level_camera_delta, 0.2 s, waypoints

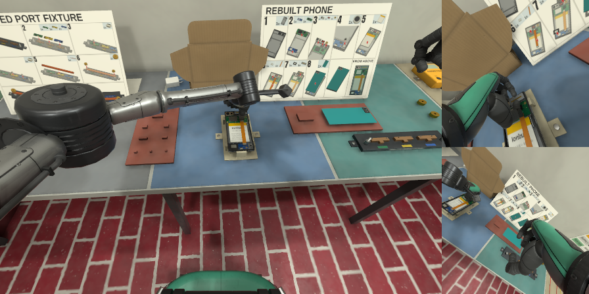R 358 204 294, 0 100 -1, -17 1 98, 24, tips 17 20 106, 16 73 108, 6 44 74, -10 40 66, -21 39 59. L 62 465 493, -2 100 8, 7 8 -99, 2, tips 18 -33 107, 19 -57 108, 7 -44 68, -10 -41 61, -21 -40 55. Base. Head 0 45. Camera 495, 0 80 60, 100 0 0

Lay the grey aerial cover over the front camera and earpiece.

R500501500500500500501t500500500i500501500m500500499r500500500l500500500 L500500500500500499502t500502500i500498500m500500500r500500501l500500500 B500500500 E500499
